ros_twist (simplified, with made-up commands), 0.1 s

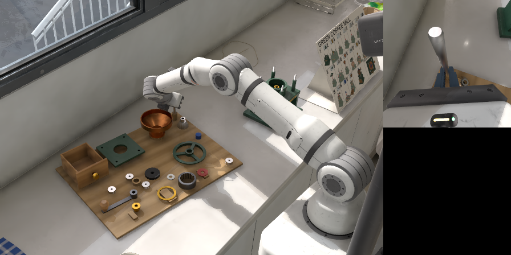R 804 -137 81, 21 -64 -74, -95 -31 0, 9. Base. Camera -281 953 1233, 52 -57 -64, -73 -69 2

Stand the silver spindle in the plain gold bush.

twist: {linear: {x: 0.003, y: 0.000, z: 0.066}, angular: {x: 0.00, y: 0.00, z: 0.00}}
gripper: {position: 0.000}
cmd_vel: {linear: {x: 0.000, y: 0.000}, angular: {z: 0.00}}
